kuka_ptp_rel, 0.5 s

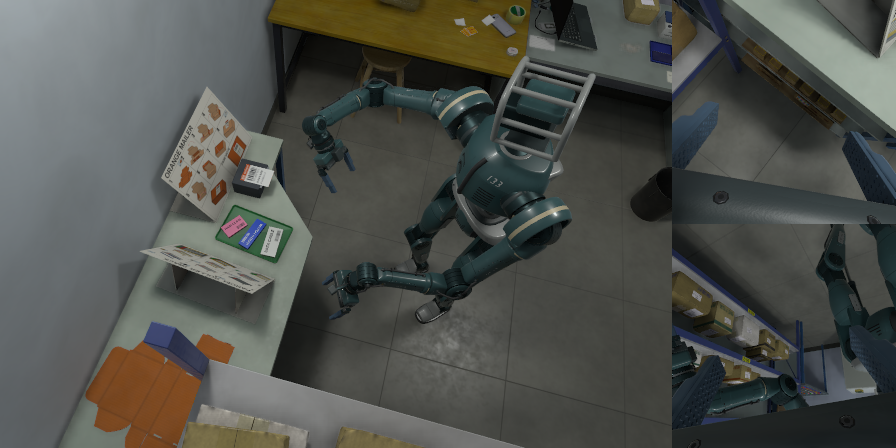R joints 59 51 -47 86 111 -100 88, 454 -227 309, -25 60 -76, -82 -55 -16, 110. L joints 39 3 -25 73 11 -78 13, 632 103 151, 50 -9 -86, -19 -98 -1, 110. Torso joints 494. Base. Camera 869 498 1671, -22 -38 -90, -92 39 5

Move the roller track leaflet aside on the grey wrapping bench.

R: PTP_REL {A1 16.85, A2 -22.07, A3 -21.82, A4 -14.72, A5 -9.88, A6 0.00, A7 1.07}
L: PTP_REL {A1 0.05, A2 -0.04, A3 -0.02, A4 -0.06, A5 -0.02, A6 -0.01, A7 0.01}
